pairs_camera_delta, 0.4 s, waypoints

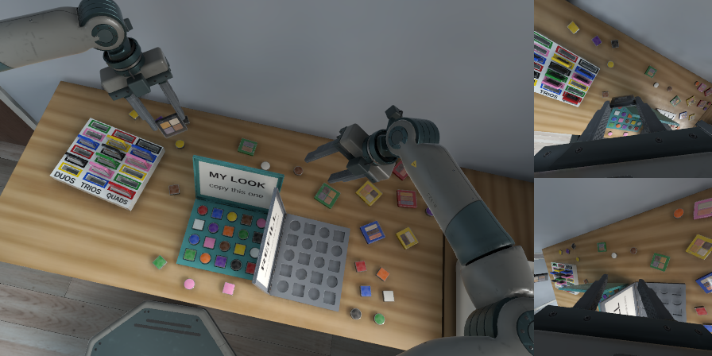R 133 -25 857, -49 18 85, 73 61 29, 70. L -234 -139 831, 19 49 85, 93 -37 1, 57. Camera 978, 7 -37 -93

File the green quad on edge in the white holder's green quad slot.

R: position x=+42 y=+32 z=+77 rotation rx=-5.8 ry=+13.3 rz=-3.2 | L: position x=-63 y=-6 z=+44 rotation rx=+6.4 ry=+2.7 rz=+20.6 grip=-5
